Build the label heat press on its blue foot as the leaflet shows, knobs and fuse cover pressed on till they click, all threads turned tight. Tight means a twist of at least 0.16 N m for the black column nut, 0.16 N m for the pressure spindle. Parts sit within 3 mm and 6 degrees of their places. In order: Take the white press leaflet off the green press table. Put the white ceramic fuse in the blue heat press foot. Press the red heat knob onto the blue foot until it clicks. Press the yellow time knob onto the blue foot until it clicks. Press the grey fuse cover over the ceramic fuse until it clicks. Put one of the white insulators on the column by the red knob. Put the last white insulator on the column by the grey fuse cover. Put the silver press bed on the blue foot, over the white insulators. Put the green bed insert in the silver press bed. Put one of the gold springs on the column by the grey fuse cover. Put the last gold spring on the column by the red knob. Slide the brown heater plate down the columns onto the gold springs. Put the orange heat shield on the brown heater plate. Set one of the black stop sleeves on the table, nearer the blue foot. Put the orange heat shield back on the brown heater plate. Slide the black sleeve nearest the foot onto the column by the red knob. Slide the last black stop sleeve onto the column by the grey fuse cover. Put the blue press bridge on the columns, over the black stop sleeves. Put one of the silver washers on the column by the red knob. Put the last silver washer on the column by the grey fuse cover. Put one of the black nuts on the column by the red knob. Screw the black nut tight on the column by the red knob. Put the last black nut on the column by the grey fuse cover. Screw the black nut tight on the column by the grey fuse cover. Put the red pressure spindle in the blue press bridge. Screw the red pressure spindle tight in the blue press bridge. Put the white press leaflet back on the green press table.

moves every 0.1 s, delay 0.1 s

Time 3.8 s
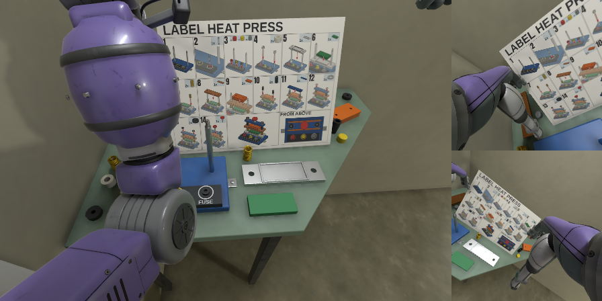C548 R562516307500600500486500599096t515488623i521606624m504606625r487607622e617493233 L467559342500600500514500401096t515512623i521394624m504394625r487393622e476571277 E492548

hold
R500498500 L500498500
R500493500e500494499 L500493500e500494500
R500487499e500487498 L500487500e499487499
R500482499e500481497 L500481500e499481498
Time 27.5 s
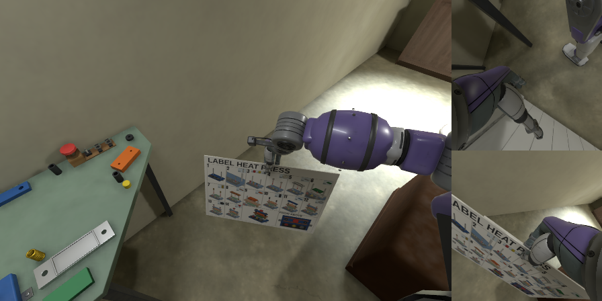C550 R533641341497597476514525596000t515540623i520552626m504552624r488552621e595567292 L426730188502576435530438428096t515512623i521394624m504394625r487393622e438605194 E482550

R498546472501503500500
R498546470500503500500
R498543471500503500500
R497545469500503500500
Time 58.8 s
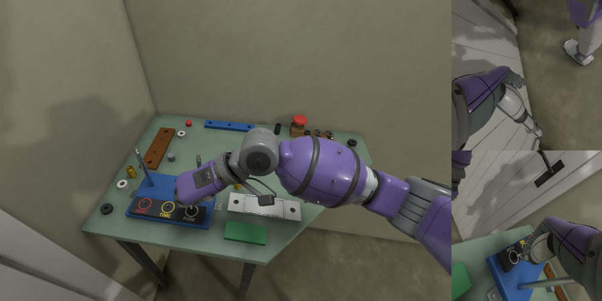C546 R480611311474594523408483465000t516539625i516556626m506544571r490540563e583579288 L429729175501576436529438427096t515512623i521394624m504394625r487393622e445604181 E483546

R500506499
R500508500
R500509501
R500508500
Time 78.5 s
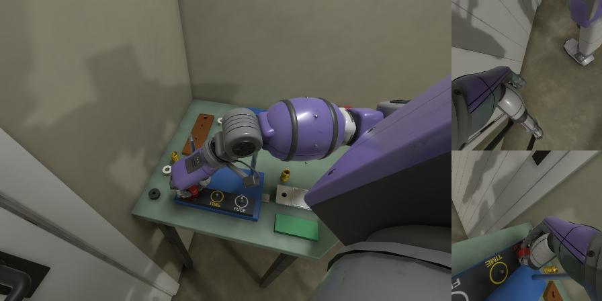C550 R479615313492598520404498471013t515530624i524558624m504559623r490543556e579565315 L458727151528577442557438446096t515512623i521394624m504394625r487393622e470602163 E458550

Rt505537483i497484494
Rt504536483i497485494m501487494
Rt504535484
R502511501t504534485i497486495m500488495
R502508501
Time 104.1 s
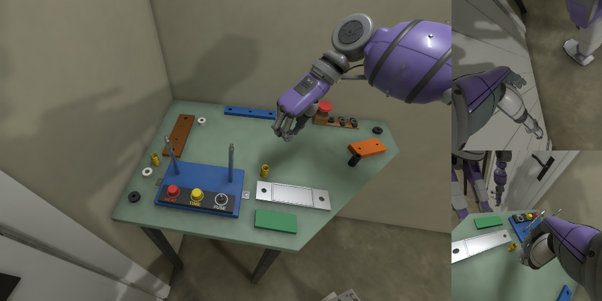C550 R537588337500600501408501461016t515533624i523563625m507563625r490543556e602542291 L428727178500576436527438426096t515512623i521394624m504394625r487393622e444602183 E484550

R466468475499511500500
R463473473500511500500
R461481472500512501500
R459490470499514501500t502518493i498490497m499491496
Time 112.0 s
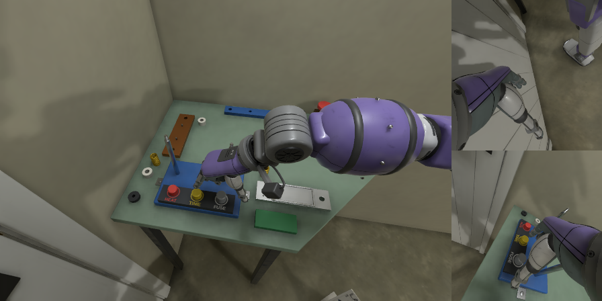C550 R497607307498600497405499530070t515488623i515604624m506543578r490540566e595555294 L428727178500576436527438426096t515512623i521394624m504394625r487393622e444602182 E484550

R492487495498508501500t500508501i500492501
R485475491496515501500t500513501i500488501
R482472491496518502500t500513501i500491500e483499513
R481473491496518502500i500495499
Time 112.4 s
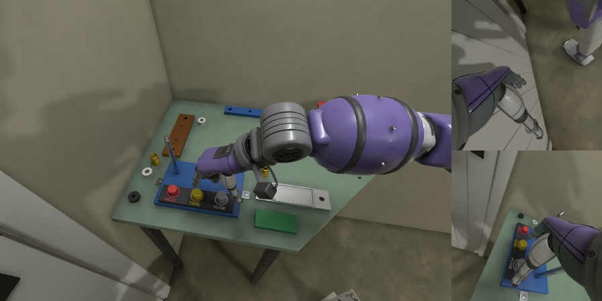C550 R493601305497600494408499540060t515494624i515595627m506543574r490540566e592555295 L428727178500576436527438426096t515512623i521394624m504394625r487393622e444602182 E484550

R481477492496518503500i500493499
R481480493496519503500t500502498i500490499
R482484494496518503500t500507499i500490499
R482487495496518503500t500510500i500495500
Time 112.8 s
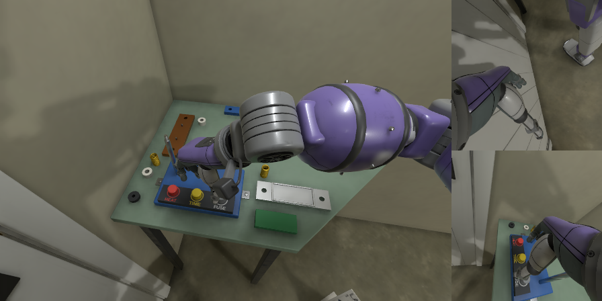C550 R484590301490599490425499566043t515505625i515582625m506543574r490540566e580557302 L428727178500576436527438426096t515512623i521394624m504394625r487393622e444602182 E484550

R482490495496518504500t500511500i500495500
R482492496497519504500t500503500i500494500
R483495497497519504500t501515498i502481497m500500498r500500498
R483497498498518504500t500501500i500499500m500501500r500499500
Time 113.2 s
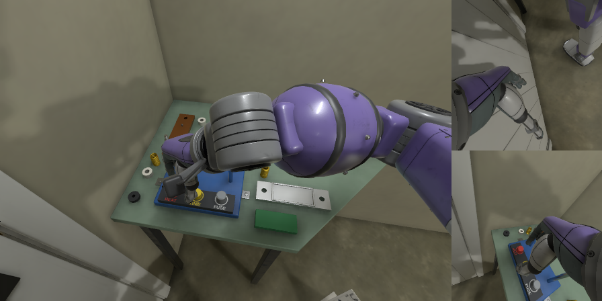C550 R476586299481598488446500584029t515515624i515575625m506543574r490540566e567561306 L428727178500576436527438426096t515512623i521394624m504394625r487393622e444602182 E484550

R484500500498518504500t500503500i500499500e472508502
R484503501498518504500t500497501i499509502m500500501r500500501e473508500
R484505502499518505500t500499500i499504501e473511498
R485508503499519505500e474513496
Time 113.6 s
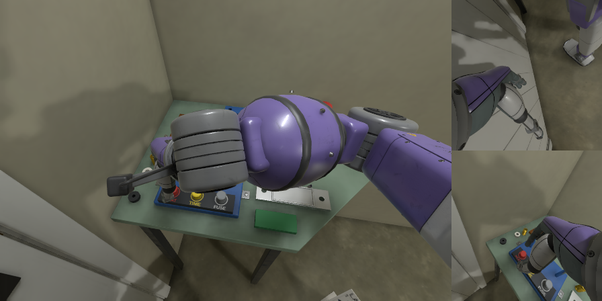C550 R470586299473596491467500594024t515519624i516572625m506544574r490540566e558564306 L428727178500577436527438426096t515512623i521394624m504394625r487393622e444602183 E484550

R486509504499519505500
R486511505499518505500
R487513507500518504500
R488514509501518504500
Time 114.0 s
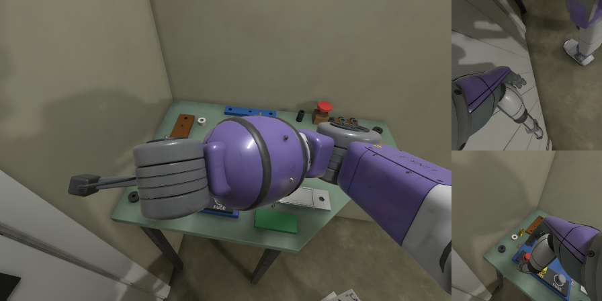C550 R463590301465594498494500600026t515518624i515575626m506543574r490540566e548570304 L428727178500576436527438426096t515512623i521394624m504394625r487393622e444602183 E484550

R489516510501518505500
R489518511501519505500
R489519513501519505500e484510491
R490520515502518505500
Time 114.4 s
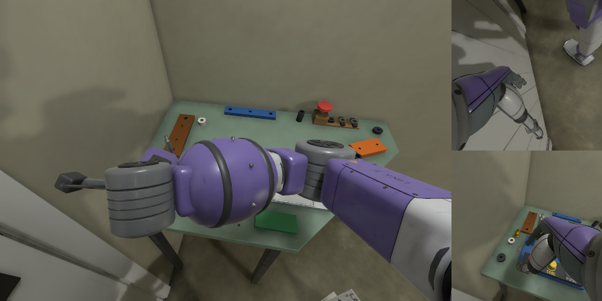C550 R458596306459591509522500598026t515518624i515575626m506543574r490540566e540576299 L428727178500576436527438426096t515512623i521394624m504394625r487393622e444602183 E484550

R492522517502518505500
R493523518502519504500
R493523519503519504500
R494523521503518504500
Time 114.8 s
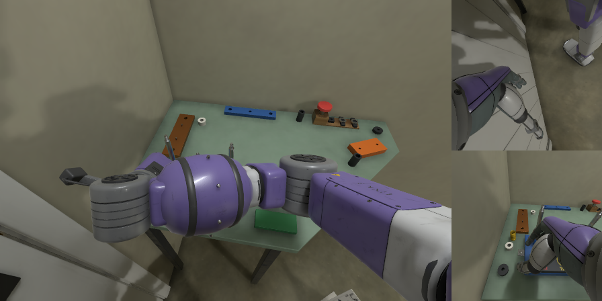C550 R454606313458588522547500588026t515518624i515575626m506543574r490540566e534580295 L428727178500576436527438426096t515512623i521394624m504394625r487393622e444602183 E484550

R495524521503517504500e487505491
R497520519503514504500
R498511512502508502500
hold
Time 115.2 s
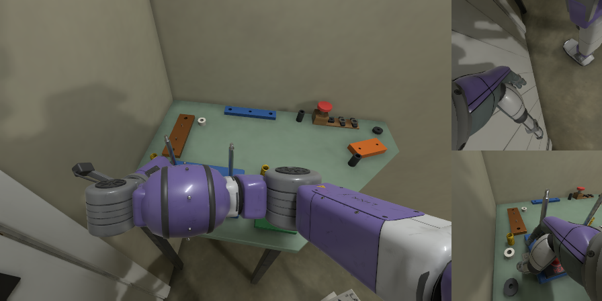C550 R452615323460584536567500574026t515518624i515575626m506543574r490540566e528583291 L428727178500576436527438426096t515512623i521394624m504394625r487393622e444602183 E484550

R500500500
hold
R498501502
R485506514501500502500
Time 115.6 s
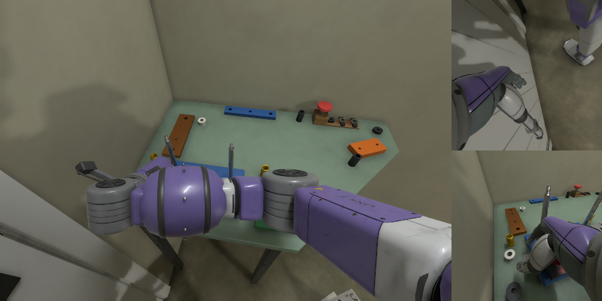C550 R452616324461584538569500572026t515518624i515575626m506543574r490540566e527583290 L428727178500576436527438426096t515512623i521394624m504394625r487393622e444602183 E484550

R473511523502499503500e479486504
R479513518502499502500e483485507
R493511507e493492505
R500511501e499497502
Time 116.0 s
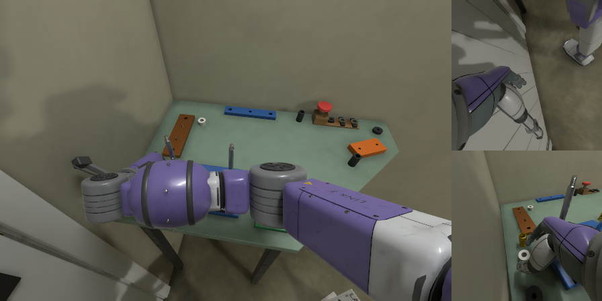C550 R445620331458582539569500573026t515518624i515575626m506543574r490540566e522579291 L428727178500576436527438426096t515512623i521394624m504394625r487393622e444602183 E484550

R500510500e499498501
R500506500e499499501
R500503500
hold
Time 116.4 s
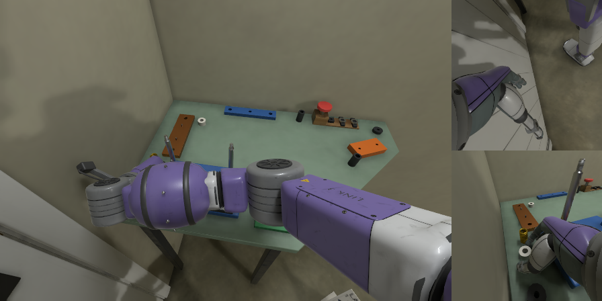C550 R444624331458582539568500573026t515518624i515575626m506543574r490540566e521578292 L428727178500576436527438426096t515512623i521394624m504394625r487393622e444602183 E484550

hold
Rt500506500i500494500
Rt500511500
Rt500507500i500493500
Rt500504500i500493500
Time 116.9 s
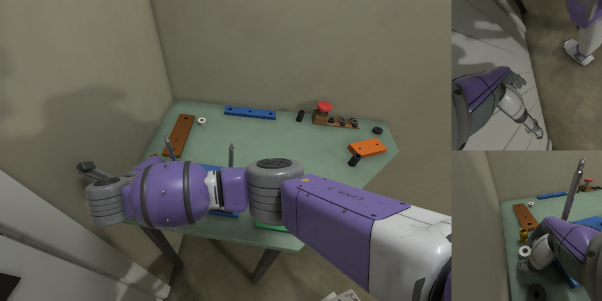C550 R444624331458582539568500573017t515525624i515570626m506543574r490540566e521578292 L428727178500576436527438426096t515512623i521394624m504394625r487393622e444602183 E484550

Rt500499500i500497499
Rt500506499i501492498m500500499r500500499
Rt501515497i502486496m500500497r500500497
Rt502522493i503479493
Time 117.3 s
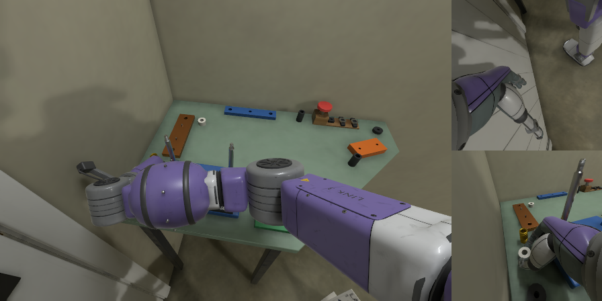C550 R444624331458582539568500573012t515527624i516565625m506543573r490540565e521578292 L428727178500576436527438426096t515512623i521394624m504394625r487393622e444602183 E484550

Rt502521493m500500497r500500497
Rt501514496i502486496m500500497r500500497
Ri502487496m500500497
Rt500508498i501492498m500500497r500500497
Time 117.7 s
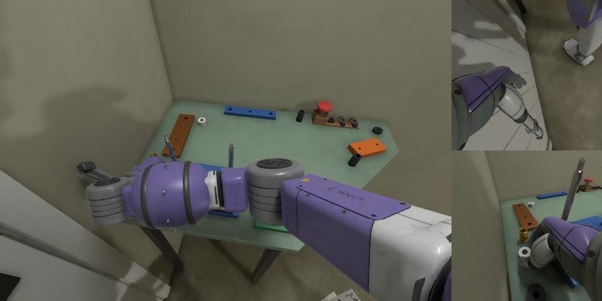C550 R444624331458582539568500573010t515529624i515564625m506543569r490540561e521578292 L428727178500576436527438426096t515512623i521394624m504394625r487393622e444602183 E484550

Rt500507498m500500497r500501497
R500496499t500506498i501493498m500500497
R501489497m500500497
R502483493500498500500m500501498r500501499
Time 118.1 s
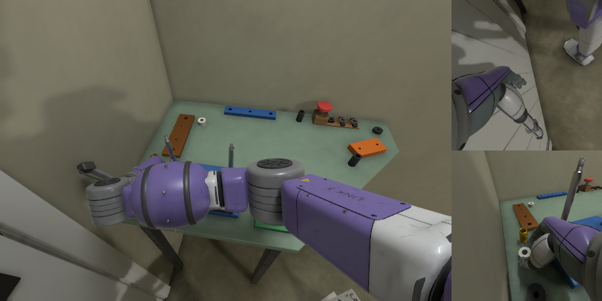C550 R444623330458582539568500573011t515528624i515564625m506544566r490541558e521578292 L428727178500576436527438426096t515512623i521394624m504394625r487393622e444602183 E484550

R504482488500496500500t501509498i501491498m500501498
R507478480500493500500t501510498r500501499
R510470474500490500500t501511498i502490498m500501499r500501499e518494512
R513463472500487500500t501513497i502488496e521490515
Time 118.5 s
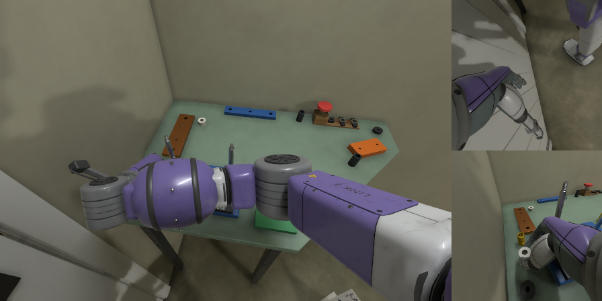C550 R446615325456582537564500577011t515528624i515564625m506544563r490542557e525578294 L428727178500576436527438426096t515512623i521394624m504394625r487393622e444602183 E484550

R516460474500486500500t501514497i502486496e521489515
R518458479500486500500t501514496e523487515
R520456484500485499500i502486496e525483516
R521456492500483499500e530479517
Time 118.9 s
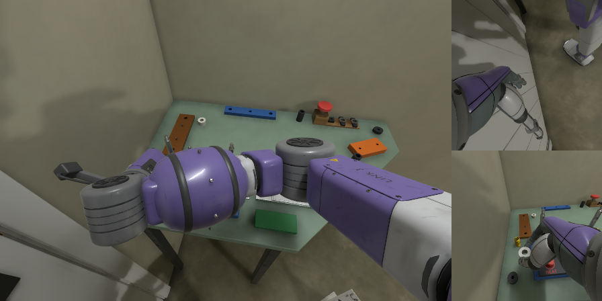C550 R453596313448581526546500589011t515529624i515564625m506545563r490543556e537571302 L428727178500576436527438426096t515512623i521394624m504394625r487393622e444602183 E484550

R523457499500482499500t501512497i502488496e536477516
R522462508499482500500t501510498i502489497e541477514
R520469517499482500500t501508498i502491498e546477510
R516480525500482500500t501510498e548480505
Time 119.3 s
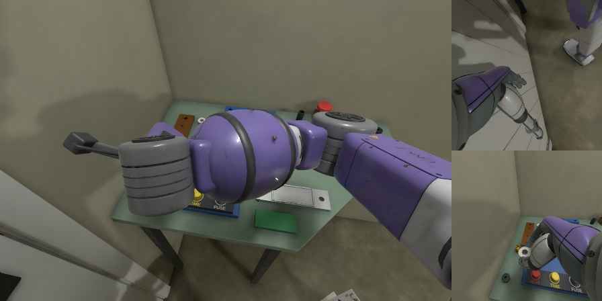C550 R462580313444582512522500598012t515528624i515564625m506545563r490543556e554562308 L428727178500576436527438426096t515512623i521394624m504394625r487393622e444602183 E484550

R513489532500482500500t501509498i501491498
R509499534500483500500
R505506532500487501500t501507498i501492498
R502508524500492501500t501505499i501494498
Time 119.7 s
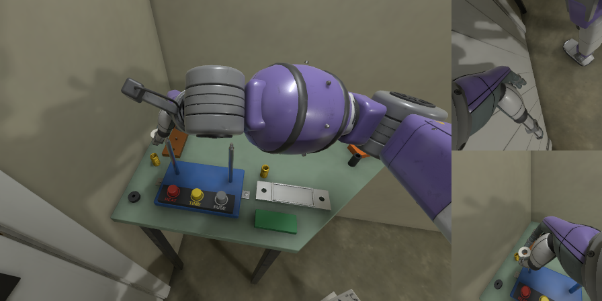C550 R467576326443582498496500600012t515529624i516565626m506545563r490543556e569557307 L428727178500576436527438426096t515512623i521394624m504394625r487393622e444602183 E484550

R501505512500496500500t500504499i500495499m500499502r500500501
Ri500496499m500499503r500499502
Ri500495499
Rt501504499m500500502r500499502
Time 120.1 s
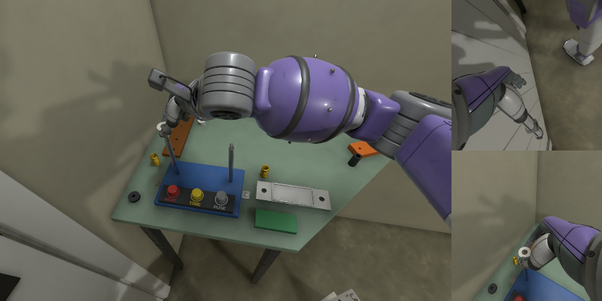C550 R468578330443582495491500600012t515528624i515565626m506544565r490542558e571557306 L428727178500576436527438426096t515512623i521394624m504394625r487393622e444602183 E484550

Rm500500502r500500502
Rr500500502
R499501499t500504499
hold
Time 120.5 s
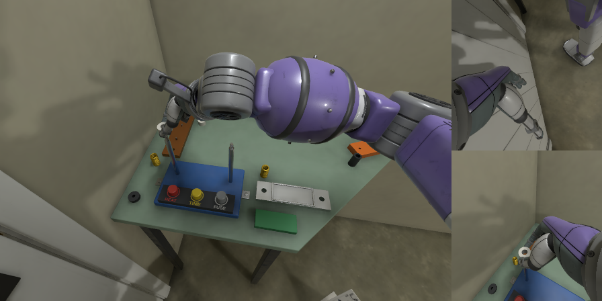C550 R468578330443582495491500600012t515528624i515565626m506544567r490542560e571557306 L428727178500576436527438426096t515512623i521394624m504394625r487393622e444602183 E484550

hold
Rt500505499
Rr500500499
R500501500
R500503500500500501500
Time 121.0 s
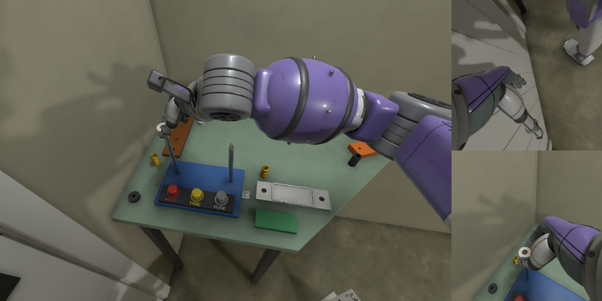C550 R467578330443582495491500600012t515528624i515565626m506544567r490542559e571557306 L428727178500576436527438426096t515512623i521394624m504394625r487393622e444602183 E484550

R500505500
R500508501500500501500
R500511501
R500512500
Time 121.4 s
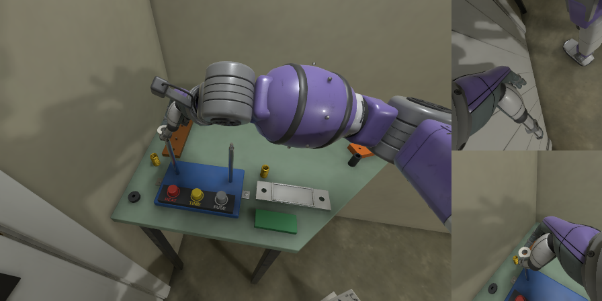C550 R467581330442581495491500600012t515528624i515565626m506544567r490542559e572559305 L428727178500576436527438426096t515512623i521394624m504394625r487393622e444602183 E484550

R500511500
R500512500e502502498
R500514500
R500525500
